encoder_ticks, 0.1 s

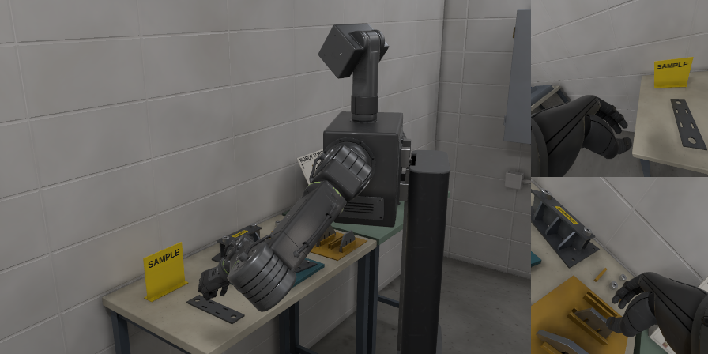R joints -50 68 18 74 98 -14 -15, 303 -662 111, 5 -1 -100, 92 -40 5, 21, tips 12 23 105, 20 56 105, 5 56 105, -8 34 55, -18 33 50. L joints 39 65 -81 131 8 -53 108, 401 150 191, 7 -44 -89, -98 -19 1, 14, tips 13 -26 104, 20 -52 105, 5 -52 105, -9 -33 56, -18 -33 50. Torso joints 937. Base. Camera -82 1283 870, 28 -92 -29, -96 -28 -3
1474,2825,2253,2885,3159,1887,1876,21,12,23,105,20,56,105,5,56,105,-8,34,55,-18,33,50,2493,2787,1128,3544,2135,1446,3280,14,13,-26,104,20,-52,105,5,-52,105,-9,-33,56,-18,-33,50,937,0,0,2048

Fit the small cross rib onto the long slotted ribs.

1556,2802,2197,2841,3176,1876,1819,21,13,22,105,20,56,105,5,56,106,-8,34,55,-17,33,50,2493,2787,1128,3544,2135,1446,3280,14,13,-26,104,20,-53,105,5,-52,105,-9,-33,56,-17,-33,50,937,0,0,2048
